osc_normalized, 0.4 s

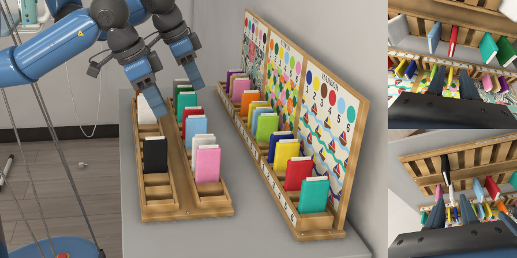R 395 -271 1024, 42 -1 -91, 0 100 -1, 33. L 504 -115 1022, 42 -1 -91, 1 100 -1, 33. Base. Camera 311 -1164 1412, 16 88 -44, 99 -16 3

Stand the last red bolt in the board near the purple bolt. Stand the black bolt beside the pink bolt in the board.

[0.000, -0.003, -0.001, 0.000, 0.000, 0.000, 0.31, 0.000, -0.003, 0.000, 0.000, 0.000, 0.000, 0.31, -0.002, -0.015, 0.000]
